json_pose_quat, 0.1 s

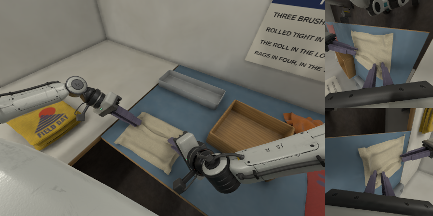R 400 110 25, 44 56 -70, 29 65 70, 18. L 425 288 25, 25 -67 -70, -7 71 -70, 18. Base. Head 25 48. Camera 141 33 523, 61 28 -74, 42 -91 0
{"right": {"position": [0.400, 0.110, 0.025], "rotation": [0.159, 0.224, 0.895, 0.351], "gripper": 0.018}, "left": {"position": [0.425, 0.288, 0.025], "rotation": [0.101, -0.080, 0.920, -0.371], "gripper": 0.018}, "base": [0.000, 0.000, 0.000], "head": [0.438, 0.838]}

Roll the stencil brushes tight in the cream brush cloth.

{"right": {"position": [0.396, 0.105, 0.031], "rotation": [0.158, 0.224, 0.896, 0.350]}, "left": {"position": [0.423, 0.295, 0.030], "rotation": [0.100, -0.080, 0.921, -0.369]}, "head": [0.441, 0.837]}
